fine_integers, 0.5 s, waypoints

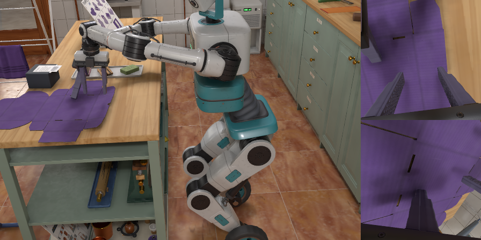R 656 -49 18, 30 61 -73, -13 79 60, 0. L 552 7 64, 6 -1 -100, -99 8 -6, 70. Base. Camera 254 1517 762, -3 -87 -50, -100 6 -4
65573,-4857,1829,-396,26484,9306,0,55217,682,6363,-21019,22797,-756,7034,0,0,0

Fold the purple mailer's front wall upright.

65634,-4884,-250,-372,26718,9014,0,51882,948,2102,-20980,22783,-872,7034,-4,-1,0
